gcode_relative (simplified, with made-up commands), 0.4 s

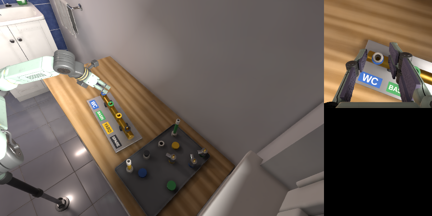R 642 221 115, 51 16 -85, 31 -95 0, 42. Base. Camera 460 -422 688, 46 47 -75, 78 -62 10

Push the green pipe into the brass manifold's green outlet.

G91 G1 X-37.4 Y-27.3 Z24.2 A0.1 B0.2 C-1.5 S41.9
